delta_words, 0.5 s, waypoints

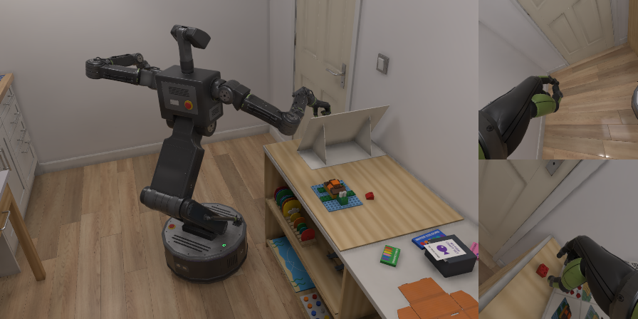R 416 994 2006, 24 97 -6, 84 -18 51, 28, tips 15 17 124, 15 77 125, 7 44 74, -10 40 66, -22 39 60. L -528 886 2315, 0 100 2, -78 1 -62, 0, tips 33 -78 94, 29 -110 121, 5 -41 64, -9 -38 59, -22 -37 54. Base. Camera 1118, -2 52 85, 100 5 0

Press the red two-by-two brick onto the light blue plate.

R right 47 down 63 near 7 tipnear 17 cw 8 tipleft 2 open 1t500499500m500499499r500500500l500500500 L away 1 tipaway 0t500500501i500501500m500500500r500500500l500499501 B500500500
